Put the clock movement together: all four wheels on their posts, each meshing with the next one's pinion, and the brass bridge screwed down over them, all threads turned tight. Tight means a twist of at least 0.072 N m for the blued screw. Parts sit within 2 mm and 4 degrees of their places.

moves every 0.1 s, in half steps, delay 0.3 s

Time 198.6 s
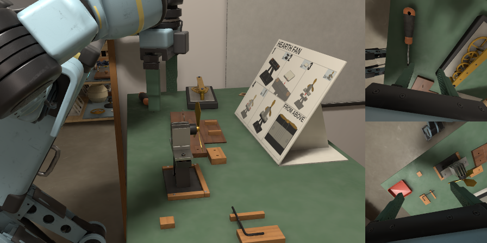C520 R490550413500600500520500598110e449521353 L475580603504599488596499528055e399547634

L442538542499498502500e431530485
L465546528499498502500e452514488
L483546514e468510491
L493538505
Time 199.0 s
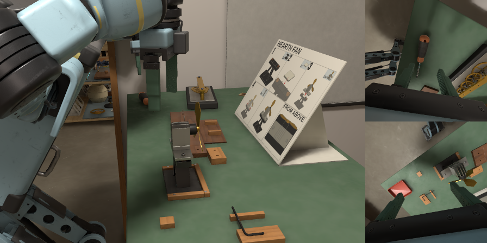C520 R489550413500600500520500598110e449521353 L458584615505599484595500531055e381556632

L499526502
L500514500
hold
hold
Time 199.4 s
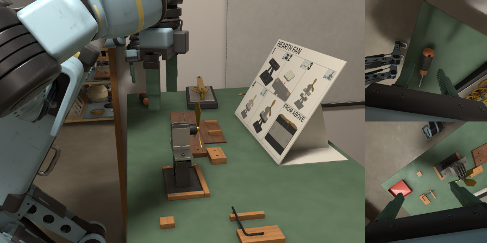C520 R490550413500600500520500598110e449521353 L454593617505598483595501532055e377557630

L501512498
L501526498
L501538498
L500544500
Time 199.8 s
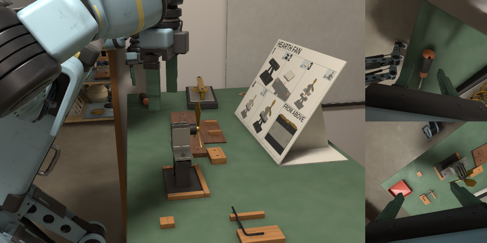C520 R490550413500600500520500598110e449521353 L455595617505598483595501532055e377557630

L500542500
L500538500
L498530499
L500522500
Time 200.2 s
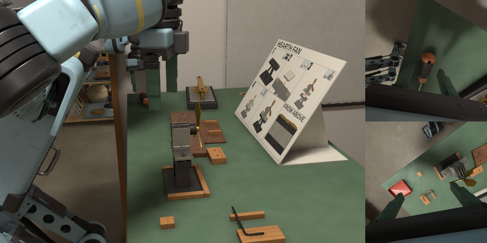C520 R490550413500600500520500598110e449521353 L455602617505598483595501532055e376557630

L500510500
hold
hold
L500500500500500500460
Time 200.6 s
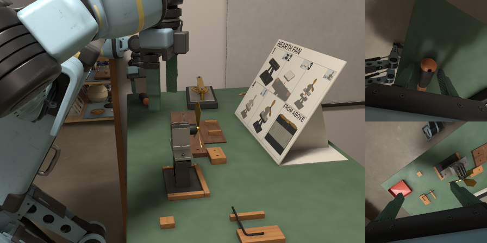C520 R490550413500600500520500598110e449521353 L455609617505599484595501532055e375557630

L500500500500500500460
L500500500500500500460
L500500500500500500465
hold
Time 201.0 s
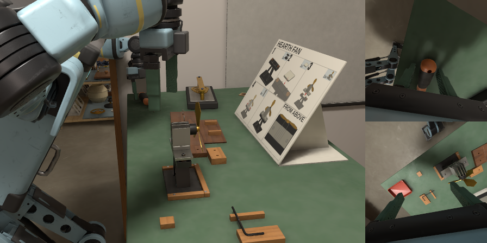C520 R490550413500600500520500598110e449521353 L455609617505599484595501532035e375557630

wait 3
L498486506500500500504e498508499
L495470514503500500500e498506499
L492448527520498504500e509496502
L488430538538498512500e522486508
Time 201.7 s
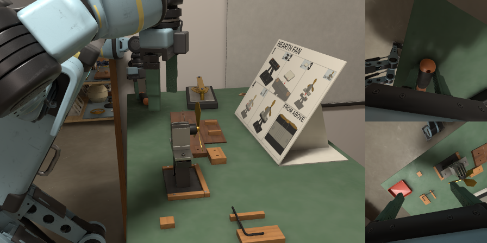C520 R490550413500600500520500598110e449521353 L454608618505599484595501532033e375558629

L490422539548500515500e538484512
L491428535549500517500
L496448523535500512500
L498474511520500507500
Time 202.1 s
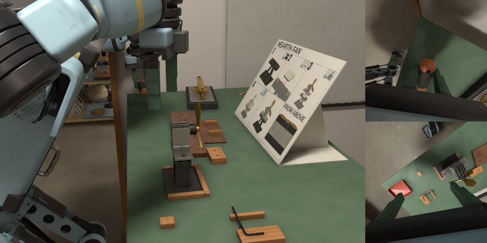C520 R490550413500600500520500598110e449521353 L452594625498600507595500532033e379556631

L498484506513500503500
L499486504510500504500
Re500502500 L499486504510500504500e509484502
Re502502501 L499484504510500504500e504474501
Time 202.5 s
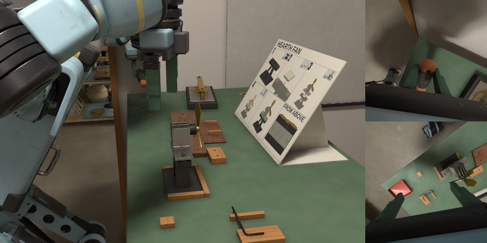C520 R490550413500600500520500598110e449521353 L451587628491596525594500533033e383553632

Re502500501 L497486503510500504500e504472501
Re498500499 L499486504510500504500e506472500
L499486504510500504500e507472498
L499486502510500504500e507472498
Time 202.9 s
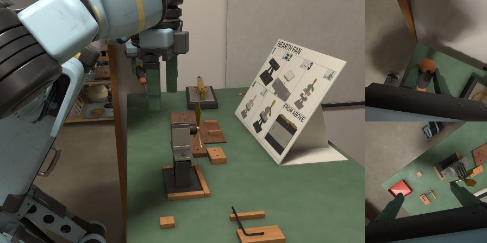C520 R490550413500600500520500598110e449521353 L451583629488593534594500533033e385548633

L499486502510500504500e510472498
L499486502510500504500e507470498
L500486503511500502500e508468497
L502486501513500503500e510468498
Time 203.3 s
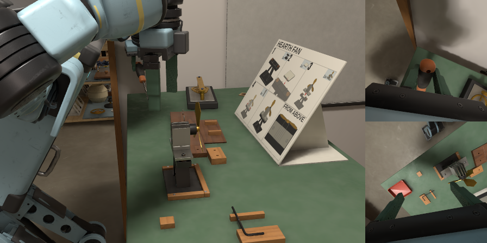C520 R490550413500600500520500598110e449521353 L450580630485590541594500533033e387542633

L499486502512500505500e511468496
L499486502510500504500e510470495
L500486500510500504500e510468495
L500486500510500504500e510470495
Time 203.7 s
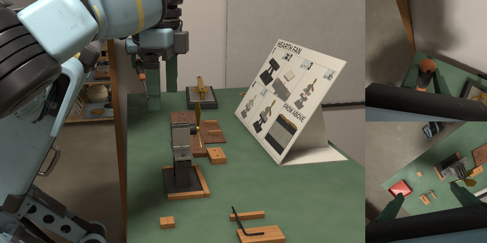C520 R490550413500600500520500598110e449521353 L450577630482585549594500533033e389535632

L500484500514500505500e515470495
L500478500522500506500e523452489
L500476500527500508500e534430479
L500474497529502509500e536416471
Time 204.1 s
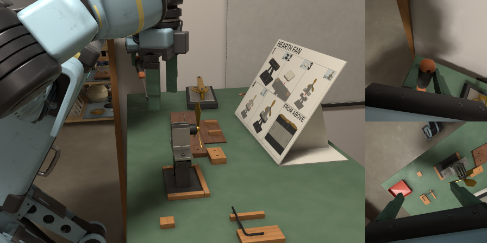C520 R490550413500600500520500598110e449521353 L450574630480581556594500533033e391531631

L501470493536500513500e559392451
L504468490545500515500e589374426
L506474484549500517500e611394416
L505482483548500515500e613440429
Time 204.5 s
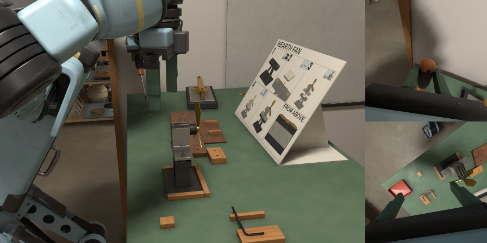C520 R489550413500600500520500598110e449521353 L450568630474561574594500533033e401510624

L502496491538500512500
L500508503525500508500
L498518506514500505500
L497520503
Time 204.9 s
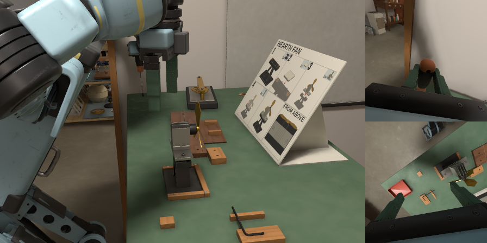C520 R490550413500600500520500598110e449521353 L452564626469529591594500533033e424495610

L497514500
L498508499
hold
hold
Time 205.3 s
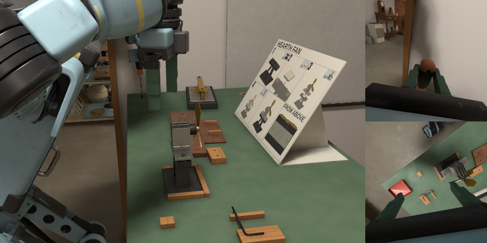C520 R490550413500600500520500598110e449521353 L451567627468521592594499533033e431497609

L500506503
L500504503
hold
hold
hold
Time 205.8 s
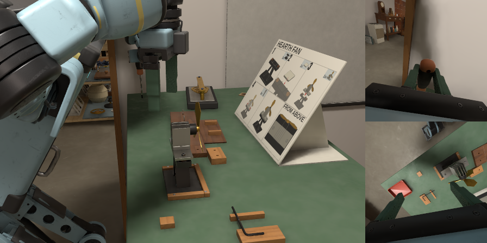C520 R490550413500600500520500598110e449521353 L451567627468521592594499533033e431497609

hold
L499502502497500500500
L500502500493500499500
L500504500487500497500
L498504499478500494500
L500506497470500489500
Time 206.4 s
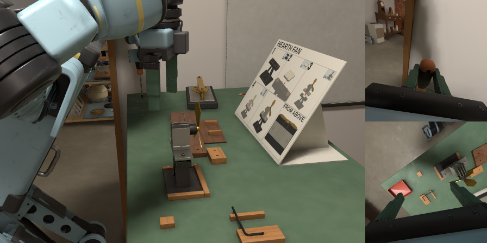C520 R490550413500600500520500598110e449521353 L451567627468523592594500533033e430497609

L501506498465500488500
L504508498464500487500
L503508497464500487500
L503508497465500488500
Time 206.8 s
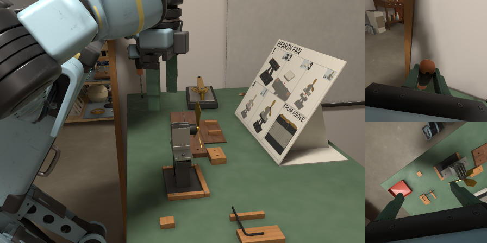C520 R490550413500600500520500598110e449521353 L451567627470539587594500533033e422496612

L501508498464500490500
L500508497463500491500
L500508494463502491500
L501508493461502490500
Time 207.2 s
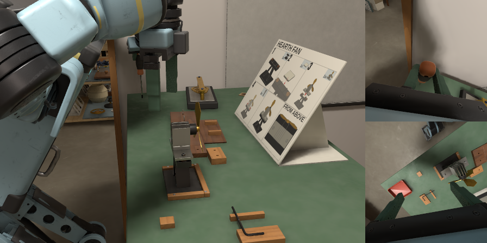C520 R490550413500600500520500598110e449521353 L452568626475563574594499533032e406500618

L500508494461500490500
L501506496464500490504
L502506494463500491500
L502506494463500491500
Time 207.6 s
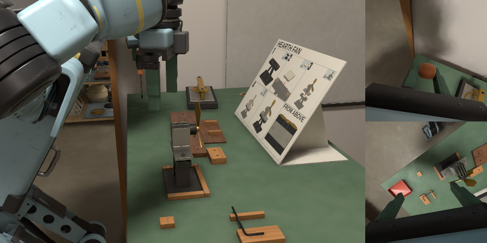C520 R490550413500600500520500598110e449522353 L452569626482582554595499533032e393508623

L501506493464500490500
L501506493462500488500
L501506493462500488500
L502506494463500491500
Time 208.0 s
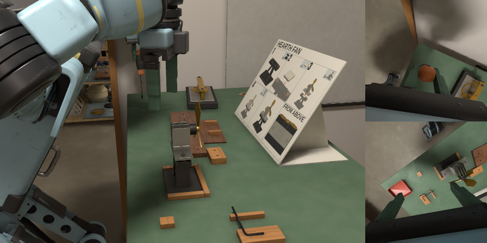C520 R490550413500600500520500598110e449521353 L452569625491596528594499533032e382517625

L502504494470500492500
hold
hold
hold
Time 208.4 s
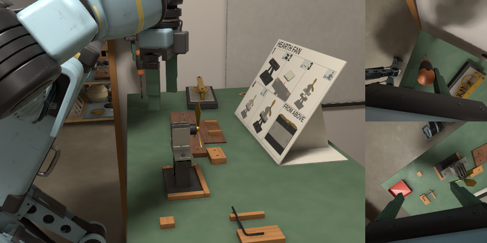C520 R490550413500600500520500598110e449521353 L453570623499600504594500533032e377521625

L501486498497502500490
L503466500
L519448503500500500500
L537440506e546482505
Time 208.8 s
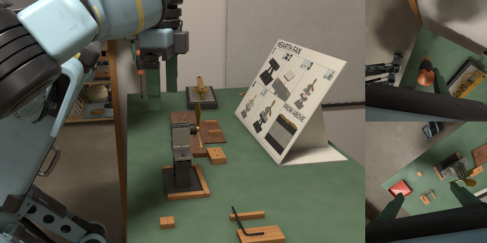C520 R490550413500600500520500598110e449521353 L453570623499600502594500533031e376521625

L552446508e554458496
L557454507e553452491
L563458507e559452488
L569456510e565448480
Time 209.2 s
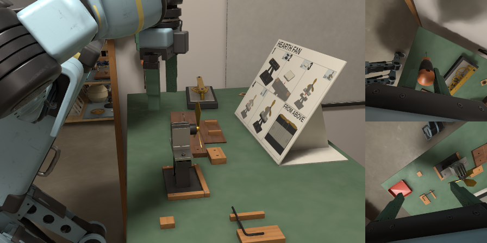C520 R490550413500600500520500598110e449521353 L460557625499600502594500533031e385517626

L569462510501490498500
L560474507501472498500
L544484507501452498500
L530492508500438497500
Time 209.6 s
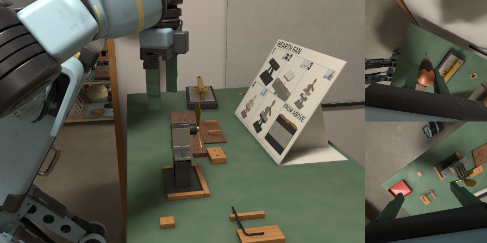C520 R490550413500600500520500598110e449521353 L472548626499600502594500534031e395508623

L526494507500432497500
L524496505500428500500
L523496507500428500500
L525498508501428498500
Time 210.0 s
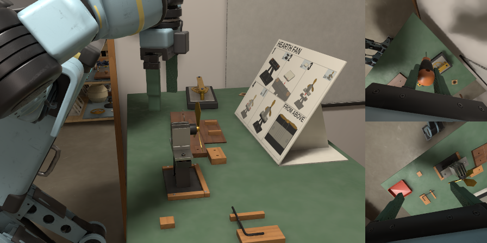C520 R490550413500600500520500598110e449521353 L482545628500600501570499572031e407499617

L523498507501428498500
L523498507501430498500e528494490
L523500507503430500500e527506500
L522502506501428498500e527506500
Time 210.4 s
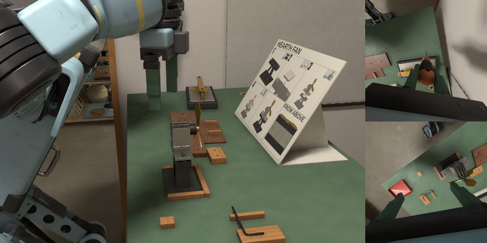C520 R490550413500600500520500598110e449521353 L488544630499600501522499598031e413495613

L522500506501428498500e524508500
L522498506501428498500e527506500
L522500506500428500500e525506498
L522500506501430498500e525504495
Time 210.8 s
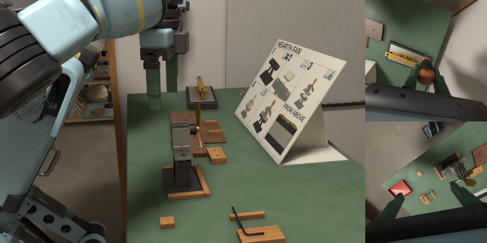C520 R490550413500600500520500598110e449521353 L492545631499600502474498597031e418496613

L522500506501430498500e524508497
L520498504501428498500e523508498
L519500506503428500500e524510500
L520500504503428500500e525506495
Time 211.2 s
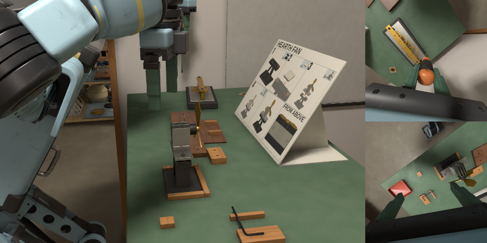C520 R490550413500600500520500598110e449521353 L498544632498600501423498564031e425497612

L520502504501428498500e524508497
L521500503501428498500e524506494
L520500501501428498500e527506494
L520498501503430500500e525508493
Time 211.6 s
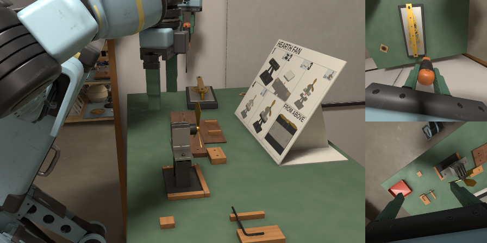C520 R490550413500600500520500598110e449521353 L502544633498600501401497514031e430499612

L519500503503430500500e525512495
L521500503503428500500e527512494
L521502503503428500500e526508491
L521502500503430500500e525510493
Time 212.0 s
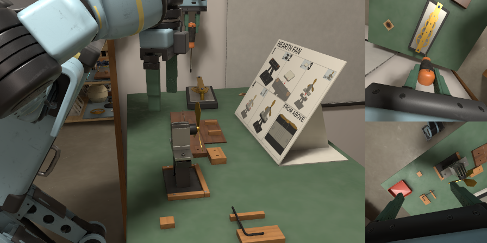C520 R490550413500600500520500598110e449521353 L506544634497600501408498461031e436501610

L521504500501438498500e526512491
L524508503501452498500e529512488
L523514501501470498500
L514520499500486500500
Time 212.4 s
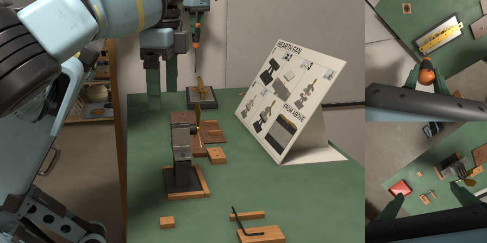C520 R490550413500600500520500598110e449521353 L511545634497600500440498420031e442504609

L504518501
hold
hold
hold
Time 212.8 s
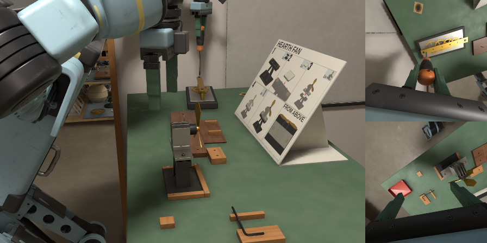C520 R490550413500600500520500598110e449521353 L515549635497600500452498412031e445506608

hold
L499500507
L498500511
L496500510
L498500509
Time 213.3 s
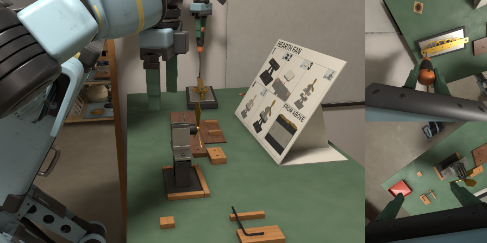C520 R490550413500600500520500598110e449521353 L514549635497600500452499412031e445506608

L499500510
L499502507
L500504503
L499506502
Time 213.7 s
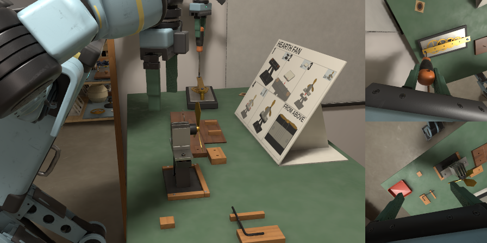C520 R490550413500600500520500598110e449521353 L514549637497600500452499412031e446507608

L500508500
L500508500
L500498500
hold
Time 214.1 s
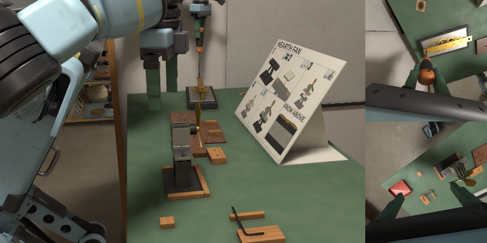C520 R490550413500600500520500598110e449521353 L514550638497600500452499412031e445507609

L500500500
hold
hold
hold
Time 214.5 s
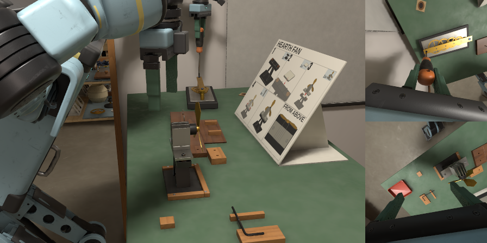C520 R490550413500600500520500598110e449521353 L514550638497600500452499412031e446507609

L498500499502504501500
L498502499502518501500
L497506500500532500500
L497508503499536502500
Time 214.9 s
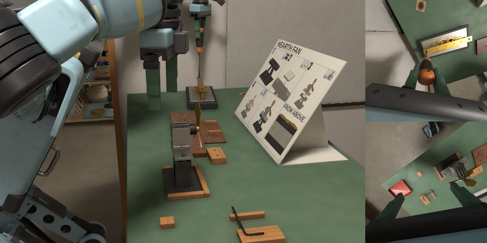C520 R490550413500600500520500598110e449521353 L514550638497600500452499412031e446507609

L500510500500538503500
L500508500500538503500
L500508500500538503500
L497508503499538502500
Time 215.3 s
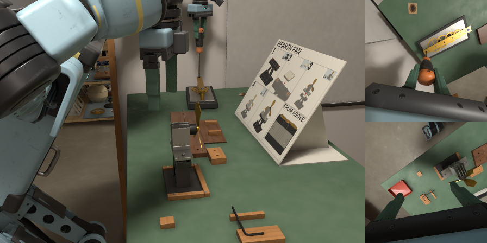C520 R489550413500600500520500598110e449521353 L514550638498600501430499428031e444507609

L497508503499538502500
L499508504499538502500
L502508501500538503500
L502508501500538503500
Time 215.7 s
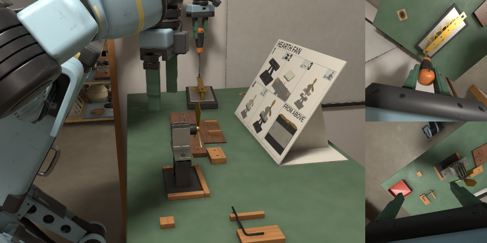C520 R490550413500600500520500598110e449521353 L514550638498600502414499448031e444508610

L498508499502538501500
L496508502500538500500
L499508504499538502500
L499508504499538502500
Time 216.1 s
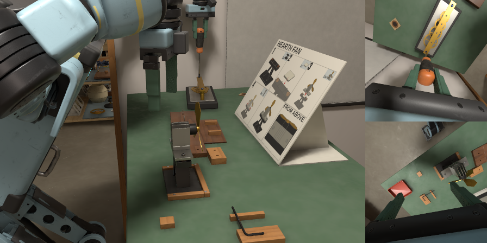C520 R490550413500600500520500598110e449521353 L514550637498600503402499478031e443508611

L502508501500536503500
L499508502502526501500
L500500500500500500500
hold
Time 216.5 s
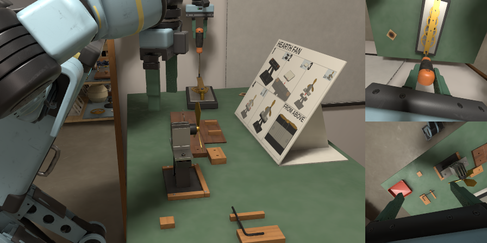C520 R490550413500600500520500598110e449521353 L513550638499600502400499503031e442509612

hold
L500500500
hold
hold
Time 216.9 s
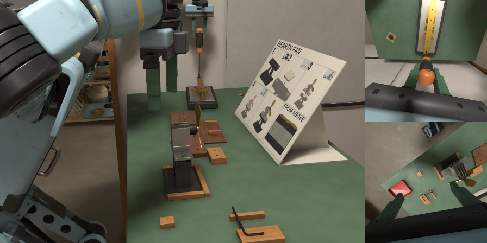C520 R490550413500600500520500598110e449521353 L514550638499600502400499506031e442509612

L500490500
L500472497
L501466474500512500500
L500474442500532500500
L498484421500546500500
L496492414498554499500
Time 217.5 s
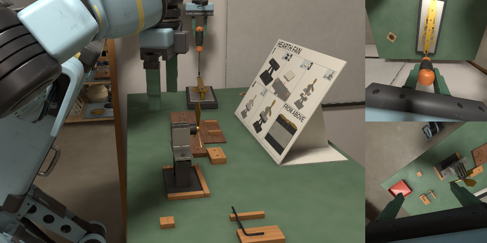C520 R490550413500600500520500598110e449521353 L513548638499600502400499506031e443508611

L497498412497558500500
L500500409499558502500
L498500408500558500500
L495498411498558499500
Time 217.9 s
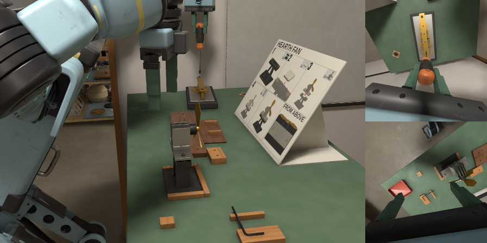C520 R490550413500600500520500598110e449521353 L513544620501600503410500543031e438503611

L494502418498550499500
L497510431500538500500
L500516452500524500500
L500520476
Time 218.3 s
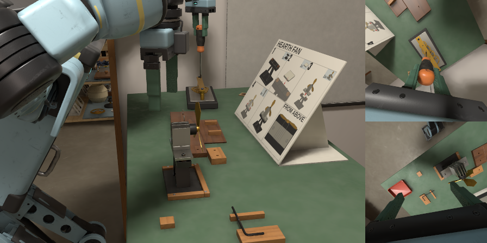C520 R490550413500600500520500598110e449521353 L513544600502600502436499577031e437501610

L498516493
L498508499
hold
hold
